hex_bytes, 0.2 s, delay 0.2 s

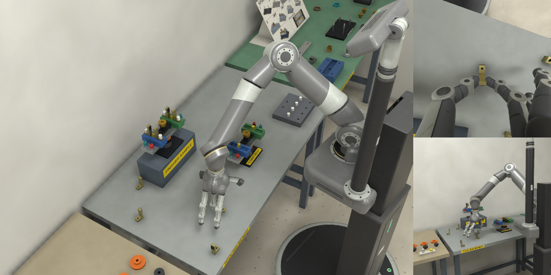R -44 1431 1131, 0 100 0, -33 0 -95, 10, tips 0 -17 175, 30 111 167, 0 16 178, -30 111 168. Base. Camera 1494, -4 69 72, 100 6 0

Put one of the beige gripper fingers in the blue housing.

82564D6958227D7869FFF8008008008007C38248008008008007C3824800800800
